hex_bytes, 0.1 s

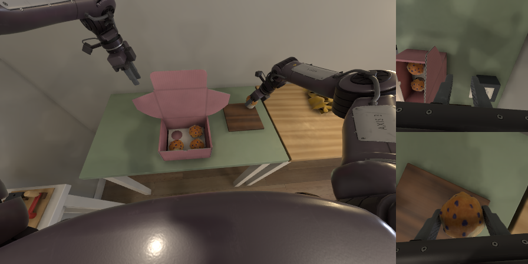R 323 576 583, -19 94 27, 82 0 57, 68. L -258 349 484, 17 99 1, -9 0 100, 31. Base. Head -6 57. Camera 644, 0 84 53, 100 0 0

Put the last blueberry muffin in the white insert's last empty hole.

7F574877C80080080067B800800800800800800B7B800800800800800
